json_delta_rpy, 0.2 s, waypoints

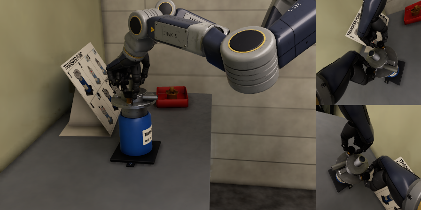R 600 -70 226, -1 1 -100, 88 48 0, 11, tips 9 27 124, 17 62 125, 6 44 69, -10 41 61, -21 40 55. L 604 39 225, 0 1 -100, -72 69 1, 11, tips 19 -28 125, 16 -63 125, 7 -43 68, -10 -41 60, -21 -40 54. Base. Camera 420 915 538, 11 -92 -37, -99 -10 -2

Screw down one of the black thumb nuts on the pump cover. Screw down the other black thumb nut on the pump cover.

{"right": {"position": {"x": -0.6, "y": 0.6, "z": -0.5}, "rotation": {"roll": -0.5, "pitch": -0.3, "yaw": -16.2}, "grip": 0.00, "thumb": {"thumb_x": 11.0, "thumb_y": 15.8, "thumb_z": -4.0}, "index": {"index_x": 1.5, "index_y": -15.6, "index_z": -5.5}, "middle": {"middle_x": 0.0, "middle_y": 0.0, "middle_z": -3.0}, "ring": {"ring_x": -0.1, "ring_y": 0.0, "ring_z": -1.6}, "little": {"little_x": 0.7, "little_y": 0.4, "little_z": -1.0}}, "left": {"position": {"x": 1.4, "y": 0.1, "z": 0.3}, "rotation": {"roll": -0.4, "pitch": -0.4, "yaw": -16.2}, "grip": 0.00, "thumb": {"thumb_x": -5.4, "thumb_y": -17.3, "thumb_z": -5.5}, "index": {"index_x": 2.7, "index_y": 16.9, "index_z": -5.8}, "middle": {"middle_x": 0.0, "middle_y": 0.0, "middle_z": -3.0}, "ring": {"ring_x": 0.0, "ring_y": -0.5, "ring_z": -2.7}, "little": {"little_x": -0.1, "little_y": 0.3, "little_z": -1.3}}, "base": {"forward": -0.1, "left": -0.1, "turn_left": 0.0}}
